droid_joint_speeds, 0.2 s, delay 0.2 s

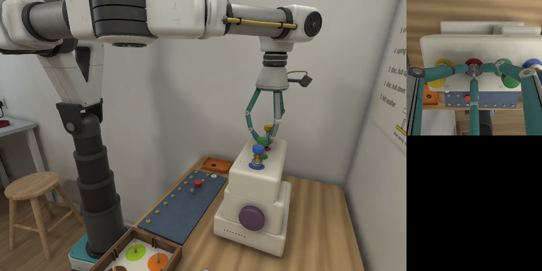R joints 93 19 -93 56 -87 89 -12, 667 -63 262, 0 0 -100, -66 -75 0, 24, tips 0 -19 199, 16 9 199, -16 9 199. Torso joints 420. Base. Camera 615 -671 500, -20 91 -36, 98 22 1

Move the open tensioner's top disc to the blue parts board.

[0.00, 0.00, 0.00, 0.00, 0.00, 0.00, 0.00, 0.88, 0.000, 0.010, 0.000, -0.007, -0.005, 0.001, 0.007, -0.005, 0.000, 0.000, 0.000, 0.000, 0.00]
